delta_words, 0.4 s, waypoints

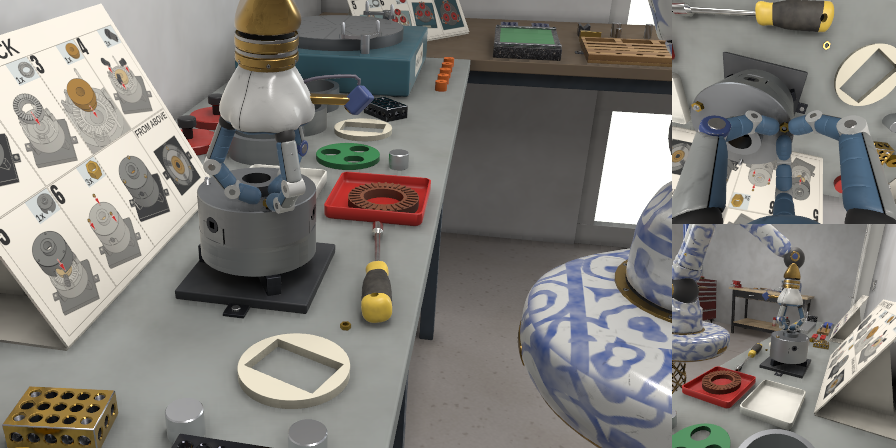R -69 310 715, -3 100 8, -49 5 -87, 14, tips 0 -15 132, 13 7 133, -13 7 133. Base. Camera 426, 0 42 91, 100 0 0

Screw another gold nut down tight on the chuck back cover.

R right 1 down 3 near 1 tipaway 1 ccw 25 tipright 2 close 14t500508500i496499500m508495499 B500500500
